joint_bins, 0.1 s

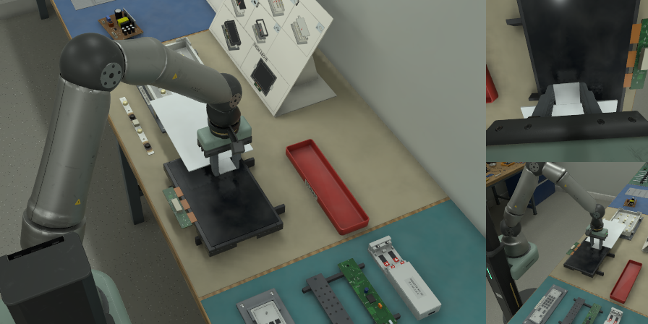R joints 55 26 -12 111 7 44 -71, 237 -429 87, -1 0 -100, 0 100 0, 39. Torso joints 425. Base. Camera -701 -29 1220, 61 -29 -74, -43 -90 0

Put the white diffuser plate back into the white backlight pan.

122 134 129 118 128 132 136 83 128 128 128 128
